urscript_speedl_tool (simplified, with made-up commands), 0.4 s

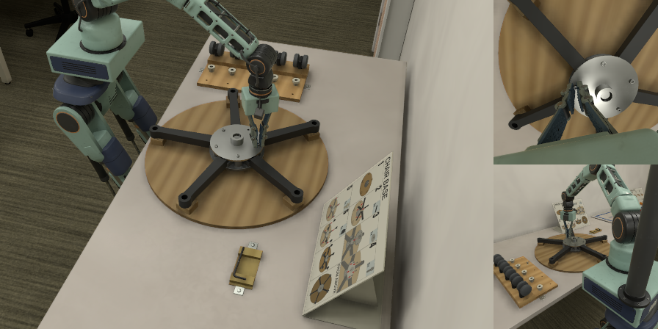R 50 1037 1166, 0 100 0, -98 0 -22, 7. Base. Camera 1116, 1 70 71, 100 -1 0

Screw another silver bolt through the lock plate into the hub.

speedl(in_tool([0.001, -0.002, 0.000, 0.00, 0.01, 2.06]), a=5)
rq_move(255)
set_base([0.000, 0.000, 0.000])
